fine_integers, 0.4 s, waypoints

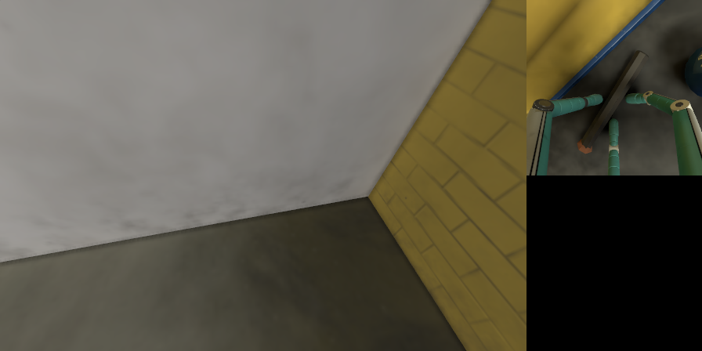R 806 -77 975, 26 2 -97, -95 -19 -26, 41, tips 0 -28 199, 24 13 199, -23 12 198. Base. Camera 2137 -1655 1567, -22 -62 -75, -94 33 1
80596,-7662,97475,-22793,18647,-2764,4075,0,-2755,19943,2390,1309,19921,-2255,1199,19846,0,0,0

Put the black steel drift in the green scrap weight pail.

80633,-7726,96956,-22816,18667,-2780,2215,0,-2170,19959,1390,809,19921,-1559,893,19963,-25,-15,0
